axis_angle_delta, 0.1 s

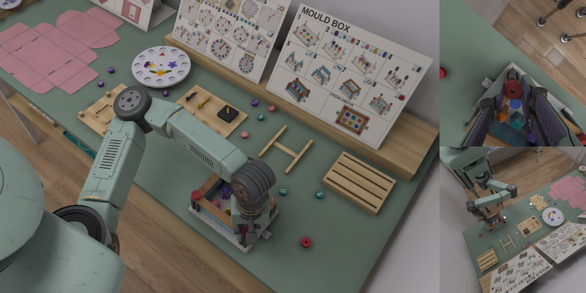R 494 -245 100, 0 0 -100, -49 87 0, 25. Base. Camera 133 -368 987, 51 28 -81, 48 -88 0

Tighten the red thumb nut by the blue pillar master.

position: -0.1 0.0 0.1; rotation: 0.00 0.00 -1.00 28.2; gripper: 0.0
base: 0.0 0.0 0.0
